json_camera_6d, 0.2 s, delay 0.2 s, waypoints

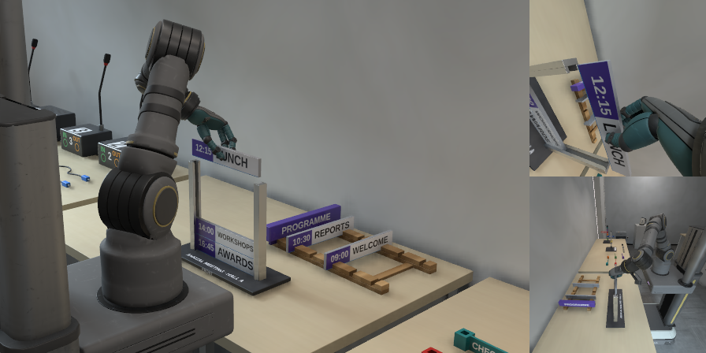R -87 -47 1603, 39 91 -17, 73 -19 65, 3, tips 13 31 105, 20 47 105, 6 47 105. Base. Camera 698, 1 -95 -30
{"arm": {"position": [-0.087, -0.047, 1.603], "rotation": [-0.557, 0.375, 0.741, 0.735, -0.194, 0.650], "gripper": 0.003, "thumb": [0.013, 0.031, 0.105], "index": [0.020, 0.047, 0.105], "middle": [0.006, 0.047, 0.105]}, "base": [0.000, 0.000, 0.000]}

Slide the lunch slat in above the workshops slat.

{"arm": {"position": [-0.085, -0.038, 1.607], "rotation": [-0.531, 0.414, 0.739, 0.742, -0.194, 0.642], "gripper": 0.000, "thumb": [0.014, 0.044, 0.100], "index": [0.018, 0.041, 0.104], "middle": [0.005, 0.041, 0.103]}, "base": [0.000, -0.001, -0.001]}
